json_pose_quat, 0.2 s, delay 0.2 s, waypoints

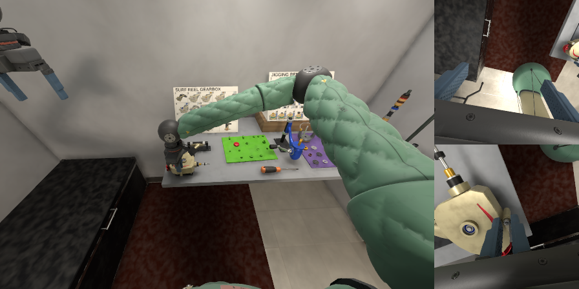R 585 138 886, 0 0 -100, -98 19 0, 14. L 603 498 1233, 0 0 -100, 0 -100 0, 110. Base. Head -4 41. Camera 128 -2 1420, 75 -5 -66, -7 -100 0
{"right": {"position": [0.585, 0.138, 0.886], "rotation": [0.001, -0.636, 0.771, 0.000], "gripper": 0.014}, "left": {"position": [0.603, 0.498, 1.233], "rotation": [0.000, -1.000, 0.000, 0.000], "gripper": 0.110}, "base": [0.000, 0.000, 0.000], "head": [-0.070, 0.724]}

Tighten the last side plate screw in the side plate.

{"right": {"position": [0.585, 0.139, 0.886], "rotation": [0.001, -0.907, 0.422, -0.001]}, "left": {"position": [0.603, 0.499, 1.233], "rotation": [0.001, -1.000, 0.000, 0.001]}, "base": [0.000, 0.000, -0.001]}
